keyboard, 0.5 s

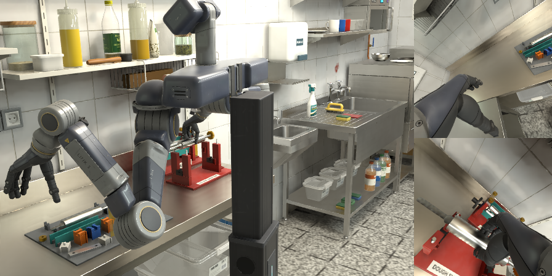R -94 562 2052, 0 100 0, -81 0 59, 33, tips 15 18 124, 20 66 125, 5 66 125, -12 66 122, -27 62 109. L -430 404 1010, 0 100 0, 90 0 -43, 96, tips 15 12 123, 21 -106 124, 4 -106 125, -13 -107 122, -28 -104 102. Base. Camera 768, -1 26 97, 100 3 0

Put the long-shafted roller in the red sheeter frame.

R> d21 f88 w17 x15 index 0 4 3 ring 1 1 1 little -1 1 0 L> a1
